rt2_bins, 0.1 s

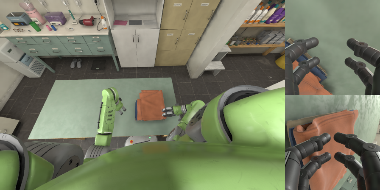R 277 -232 101, 14 78 -62, 11 60 79, 4, tips 18 -10 146, 18 10 147, -18 10 146, -18 -10 146. L 374 120 132, 0 1 -100, 77 63 0, 44, tips 18 30 147, 18 -30 147, -18 -30 146, -18 30 146. Base. Head -12 63. Camera 93 -13 871, 45 -9 -89, -20 -98 0

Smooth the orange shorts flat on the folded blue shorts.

0 128 130 126 128 128 128 247 128 128 128 128 128 128 128 128 128 128 128 128 128 128 128 128 128 128 166 128 128 128 128 128 128 128 128 128 128 128 128 128 128 128 128 128
